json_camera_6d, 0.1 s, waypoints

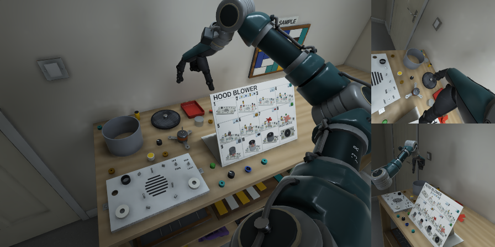R 30 -131 574, 5 76 65, -83 -33 45, 96, tips 15 -12 123, 23 106 124, 6 106 125, -10 40 67, -21 39 59. Base. Head -46 40. Camera 1493, 0 -76 -65
{"arm": {"position": [0.030, -0.131, 0.574], "rotation": [-0.551, 0.567, -0.613, -0.833, -0.326, 0.447], "gripper": 0.096, "thumb": [0.015, -0.012, 0.123], "index": [0.023, 0.106, 0.124], "middle": [0.006, 0.106, 0.125], "ring": [-0.010, 0.040, 0.067], "little": [-0.021, 0.039, 0.059]}, "base": [0.000, 0.000, 0.000], "head": [-0.806, 0.697]}

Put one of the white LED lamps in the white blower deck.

{"arm": {"position": [-0.023, -0.099, 0.605], "rotation": [-0.484, 0.595, -0.642, -0.874, -0.289, 0.391], "gripper": 0.096, "thumb": [0.015, -0.012, 0.123], "index": [0.023, 0.106, 0.124], "middle": [0.006, 0.106, 0.125], "ring": [-0.010, 0.040, 0.067], "little": [-0.021, 0.039, 0.059]}, "base": [0.000, 0.000, 0.000], "head": [-0.806, 0.697]}
